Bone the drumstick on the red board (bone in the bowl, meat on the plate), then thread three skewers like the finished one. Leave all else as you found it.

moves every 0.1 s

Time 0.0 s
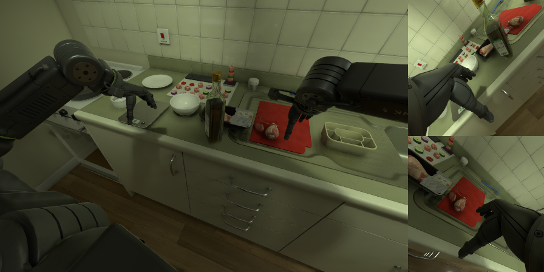C543 R567576346500600500551500586080t513490603i518589604m503590605r489590602l476588586e598520263 L456572358500600500449500414080t513510603i518411604m503410605r489410602l476412586e391560294 E531543

R500499498 L500499498
R504499497500496501500
R510498494500490501500
R518498491501484502500
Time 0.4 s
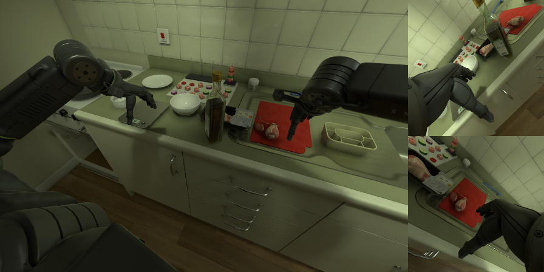C543 R569575345499600500544501590080t513490603i518589604m503590605r489590602l476588586e600521261 L456572357500600500449500414080t513510603i518411604m503410605r489410602l476412586e391560294 E531543

R522497489500480503500
R524497488500479504500
R524497488500478504500 L501499499
R524497488500478503500
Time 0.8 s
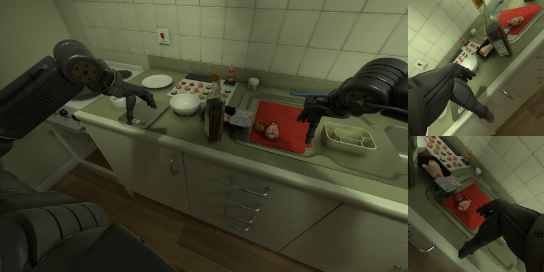C543 R576575342496600499524502597080t513490603i518589604m503590605r489590602l476588586e609525253 L456572358500600500449500414080t513510603i518411604m503410605r489410602l476412586e391560294 E531543

R524497488500477503500
R524497488500477503500
R524497489501477504500
R524497489501478504500
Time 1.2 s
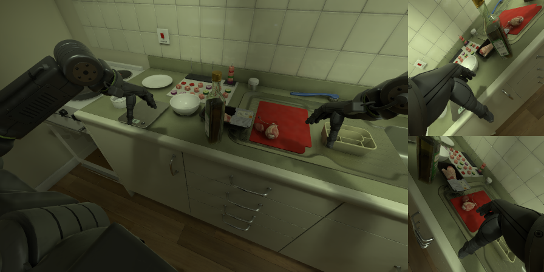C543 R585574338492600497493502600080t513490603i518589604m503590605r489590602l476588586e616531246 L456572358500600500449500414080t513510603i518411604m503410605r489410602l476412586e391560295 E531543

R521497490501479503500e513534492
R516498492500485502500e509540500
R510500494500492501500e506531500
Re502515501
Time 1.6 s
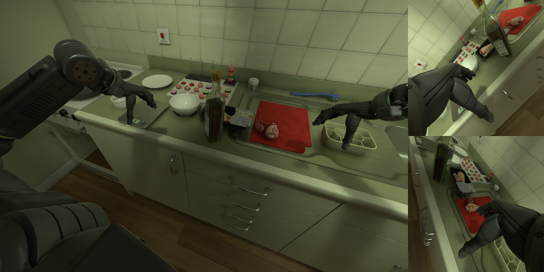C543 R590573336490599496476501597080t513490603i518589604m503590605r489590602l476588586e620542244 L456572358500600500449500414080t513510603i518411604m503410605r489410602l476412586e391560295 E531543

R501499498
hold
hold
B502497504
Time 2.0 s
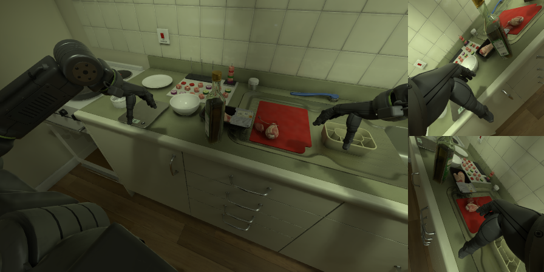C543 R590573336490599496476501597080t513490603i518589604m503590605r489590602l476588586e620543244 L456572358500600500449500414080t513510603i518411604m503410605r489410602l476412586e391560295 E531543

B507491513
B513482526
B520473539
B527465551
